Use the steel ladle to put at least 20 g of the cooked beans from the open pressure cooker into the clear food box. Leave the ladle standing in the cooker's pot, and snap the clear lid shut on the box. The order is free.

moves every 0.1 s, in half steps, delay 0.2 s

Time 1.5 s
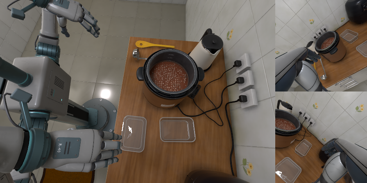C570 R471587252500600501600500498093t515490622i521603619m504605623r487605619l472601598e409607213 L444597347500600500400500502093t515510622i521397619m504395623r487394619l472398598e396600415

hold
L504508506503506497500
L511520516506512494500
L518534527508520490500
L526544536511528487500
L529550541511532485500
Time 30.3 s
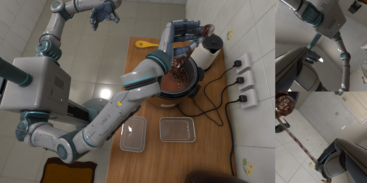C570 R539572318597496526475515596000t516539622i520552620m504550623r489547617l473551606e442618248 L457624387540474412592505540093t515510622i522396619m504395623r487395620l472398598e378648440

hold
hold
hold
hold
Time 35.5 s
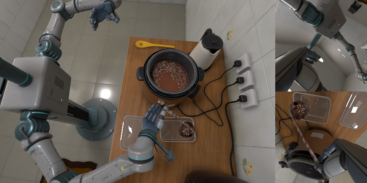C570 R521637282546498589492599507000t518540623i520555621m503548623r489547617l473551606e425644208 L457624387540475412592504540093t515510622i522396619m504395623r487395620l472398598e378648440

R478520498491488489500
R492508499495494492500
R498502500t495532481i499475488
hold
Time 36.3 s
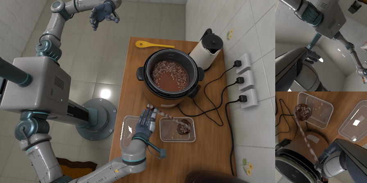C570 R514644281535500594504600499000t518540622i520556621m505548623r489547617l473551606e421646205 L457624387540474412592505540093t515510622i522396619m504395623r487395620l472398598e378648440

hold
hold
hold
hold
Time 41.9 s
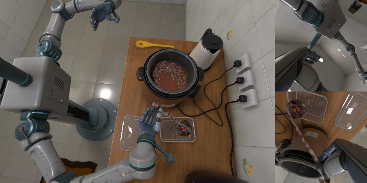C570 R520634281545496589480597514000t516541622i520556621m503551624r489547617l473551606e428641212 L457624387540474412592505540093t515510622i522396619m504395623r487395620l472398598e378648440

R539456507516522523500
R538456503516522523500
R536456499516522523500
R533458492519524519500m501493496
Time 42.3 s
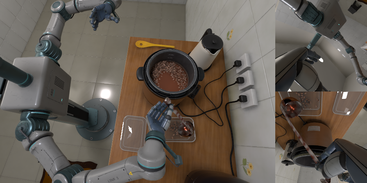C570 R530624282560496580465589530000t516541622i521556621m504551625r489548617l473551606e435636220 L457624387540474412592505540093t515510622i522396619m504395623r487395620l472398598e378648440

R531460484521524516500
R530460478523524516500
R530458476523524514500
R528458476523524514500
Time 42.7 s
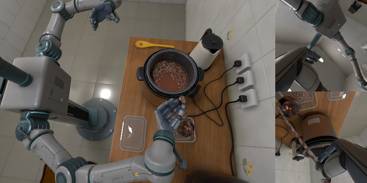C570 R538615279573496568458577549000t515541622i521555621m504552625r488548617l473551606e437633225 L457624387540474412592505540093t515510622i522396619m504395623r487395620l472398598e378648440

R528460476523524514500
R528458476523524514500
R526456478523522514500
R521450482523522514500
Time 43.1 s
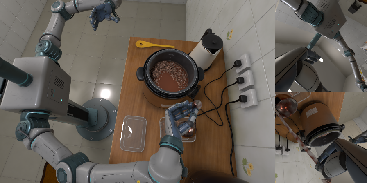C570 R545607273585495553461561569000t515541622i521554621m504552625r488549618l473551606e439629230 L457624387540474412592505540093t515510622i522396619m504395623r487395620l472398598e378648440

R511444489523522512500
R498432500521520509500
R485420511521516507500
R477416520521514507500t497532481i499477489
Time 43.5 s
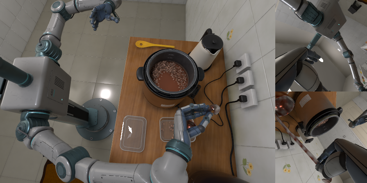C570 R549595269592497538467543584000t515540622i521554621m504552625r488550618l473551606e439624234 L457624387540474412592505540093t515510622i522396619m504395623r487395620l472398598e378648440

R476416524518514505500
R476424532516512503500
R477436544512508503500
R482460559
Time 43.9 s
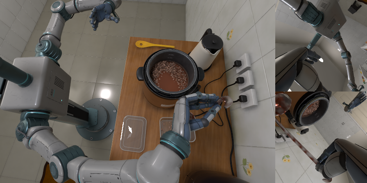C570 R544577273596496527475529592000t514540622i520553621m504552625r488550618l473551606e437618235 L457624387539474412592504540093t515510622i522396619m504395623r487395620l472398598e378648440

R489480575498498498500
R494496587492496497500
R497504590490494497500
R495508593488492495500
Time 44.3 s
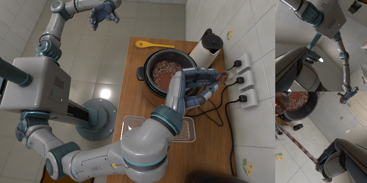C570 R541570287596497526476527593000t514540622i520553620m504552625r488551618l473551606e437615240 L457624387539474412592504540093t515510622i522396619m504395623r487395620l472398598e378648440

R493508597488492495500
R495508593488494497500t499532482m501491496
R495510593488494497500
R496508581490494497500
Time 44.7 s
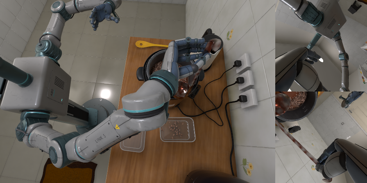C570 R539571308595496532472536589000t514540622i520553620m504552625r488551618l473551606e439613250 L457624387539474412592504540093t515510622i522396619m504395623r487395620l472398598e378648440

R496504560494496498500
R498502530496498498500
hold
R500500496500500500500
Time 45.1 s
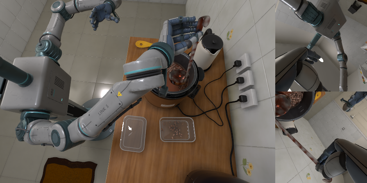C570 R539573324594497535469542585000t514540622i520553620m505552625r488550618l473551606e439611259 L457624387540474412592505540093t515510622i522396619m504395623r487395620l472398598e378648440

hold
R498502504
R495514514492500497500
R492530525481500493500
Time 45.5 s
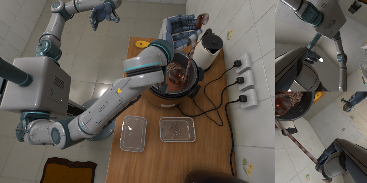C570 R539573324594497535469542585000t514540622i520553620m505552625r488550618l473551606e439611259 L457624386539475412592504540093t515510622i522396619m504395623r487395620l472398598e378648440

R487546535473500492500e507514487
R483556543469500490500e507512489
R484560549467500488500
R483558547467500488500t500532482
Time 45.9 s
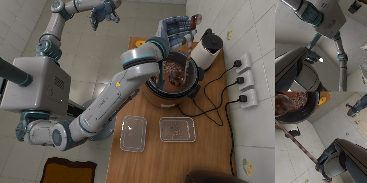C570 R536581330593497536472556578000t514540622i520553620m505552625r488550618l473551606e441613256 L457624387539474412592504540093t515510622i522396619m504395623r487395620l472398598e378647440

R485556539469500490500
R488554527473500492500
R493552519477500494500
R495552514477500494500
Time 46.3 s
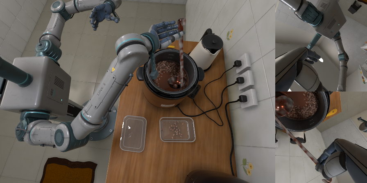C570 R533594340593497536478575563000t515540622i520553620m505551625r488549618l473551606e441614256 L457624387539474412592505540093t515510622i522396619m504395623r487395620l472398598e378648440

R495552512479500493500
R495550512481500493500
R497548510488500495500
R497546508
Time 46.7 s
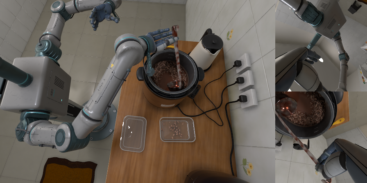C570 R532605343593498536482585550000t515539622i520553621m505551624r488548617l473551606e441615255 L457624387540474412592505540093t515510622i522396619m504395623r487395620l472398598e378648440

R496540506508500503500
R496532506521500509500
R495522512529498512500
R493512521531498512500
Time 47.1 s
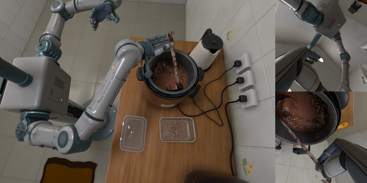C570 R531615345593498536482584552000t515539622i520553620m505551624r488548618l473551606e443619252 L457624387540474412592505540093t515510622i522396619m504395623r487395620l472398598e378648440

R492508527527500510500
R490504531523500506500t502533482i499480490r501495498
R488500533518500505500
R487498535517500507500t503534481r501493497
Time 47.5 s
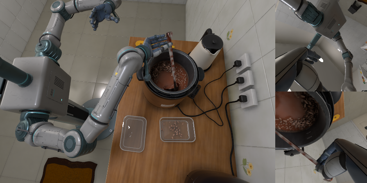C570 R529617349593498536476570568000t513539623i520551620m505552625r488552619l473551606e445624251 L457624387540475412592505540093t515510622i522396619m504395623r487395620l472398598e378648440

R488492531521500509500
R492486523525500508500i499483491m500490495r500491496
R495482512529500510500
R498480502529500510500
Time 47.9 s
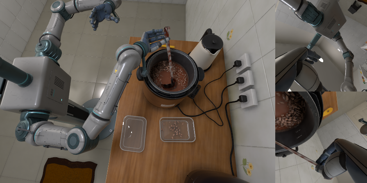C570 R527616356593497535473558577000t513537623i521548619m505553625r488554620l473551606e446626253 L457624387539474412592504540093t515510622i522396619m504395623r487395620l472398598e378648440

R503480488527500508500t507537479r502489495
R506484475525500508500
R510484471521500509500
R510484471521500507500t508538479i500488493
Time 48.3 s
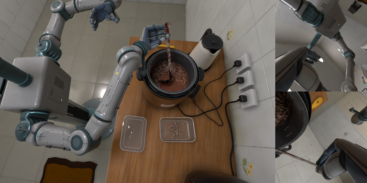C570 R527612355594497535469540587000t511536623i520546618m505552625r487554620l473551606e447630250 L457624387540474412592505540093t515510622i522396619m504395623r487395620l472398598e378648440

R510484469521500507500
R510486469521500509500
R512484469519500507500
R512486469516500505500t509538478i500489494
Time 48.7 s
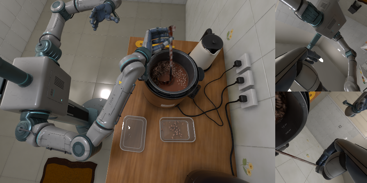C570 R530609348594496534467525591000t511536623i520546618m505552625r488554620l473551606e447634246 L457624387540475412592505540093t515510622i522396619m504395623r487395620l472398598e378648440

R512484467514500505500
R510486467512500505500
R511484465510500503500
R511484463510500503500t509538479i500488494
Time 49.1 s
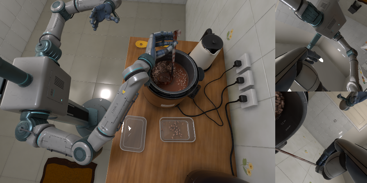C570 R532606341594496534466514593000t512536623i520546618m505552625r488554619l473551606e447637243 L457624387540475412592505540093t515510622i522396619m504395623r487395620l472398598e378648440

R511486465510500503500
R513484465510500503500
R514482467508500503500
R510480469
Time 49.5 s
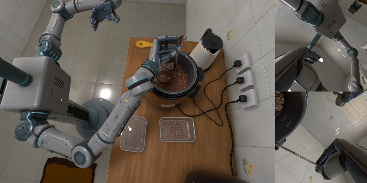C570 R535603333594496534466506594000t513536623i520547618m505552624r488552619l473551606e446639240 L457624387540475412592505540093t515510622i522396619m504395623r487395620l472398598e378648440

R508472471
R508466473498500500500t509538478r501494497
R508464475496500498500
R506462477494502498500
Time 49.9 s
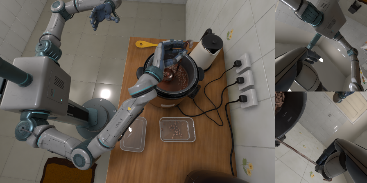C570 R537598327594496534466503594000t514537623i521548619m505551624r488550618l473551606e446638240 L457624387540474412592505540093t515510622i522396619m504395623r487395620l472398598e378648440

R505458480494504498500
R503452482496506498500
R501450486496506498500
R501448488494506498500
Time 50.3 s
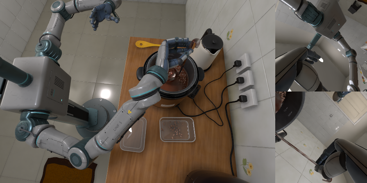C570 R539590322594497533467507594000t515537623i521549619m505551624r488549617l473551606e445633241 L457624387540474412592505540093t515510622i522396619m504395623r487395620l472398598e378648440

R501448488494508498500
R501450490494508498500
R499456490496506498500
R499466492498504498500r500497499
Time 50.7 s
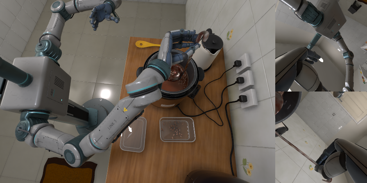C570 R540578319596497528472512595000t515537623i521549619m505551624r488549617l473551606e443623246 L457624387540474412592505540093t515510622i522396619m504395623r487395620l472398598e378648440

R500482496
hold
hold
hold
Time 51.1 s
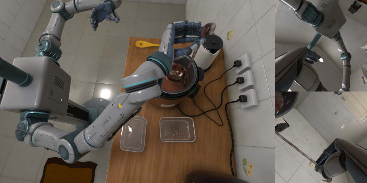C570 R539572317596496526475514596000t515537623i521549619m505551624r488549618l473551606e442619248 L457624387540474412592504540093t515510622i522396619m504395623r487395620l472398598e378648440

hold
R500500498
hold
hold
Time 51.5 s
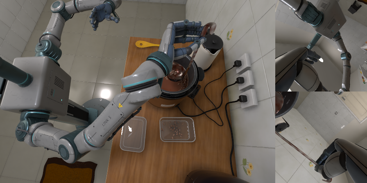C570 R540572317596496526475514596000t515537623i521549619m505551624r488549618l473551606e442619248 L457624387540474412592505540093t515510622i522396619m504395623r487395620l472398598e378648440

hold
hold
hold
hold
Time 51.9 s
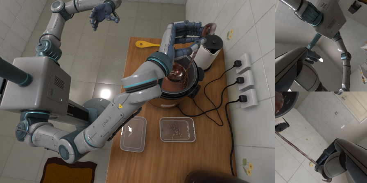C570 R540572317596496526475514596000t515537623i521549619m505551624r488549618l473551606e442619248 L457624387540474412592505540093t515510622i522396619m504395623r487395620l472398598e378648440

hold
hold
hold
hold
